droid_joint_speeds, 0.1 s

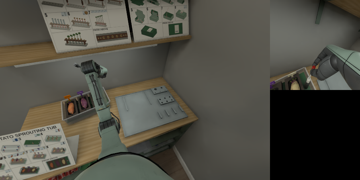R joints -9 42 97 -15 -97 46, 793 84 286, 24 26 -93, 79 -61 3, 1, tips 20 41 149, 22 69 151, 8 54 76, -14 51 68. Torso joints 676. Base. Camera 108 -22 798, 68 -19 -71, -27 -96 0

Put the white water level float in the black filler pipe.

[0.00, -0.32, 0.39, 0.00, 0.25, 0.06, 1.00, 0.000, 0.000, 0.000, 0.000, 0.000, 0.000, 0.000, 0.000, 0.000, 0.000, 0.000, 0.000, 0.001, 0.000, 0.000, 0.00]
